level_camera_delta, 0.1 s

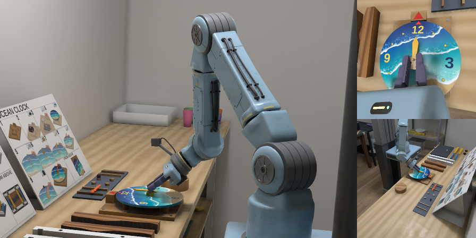R -54 467 1618, -76 64 -5, -5 2 100, 13. Base. Camera 534, 1 17 99, 100 -5 0

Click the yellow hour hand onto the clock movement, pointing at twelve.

R500503500500500500487 B500500500
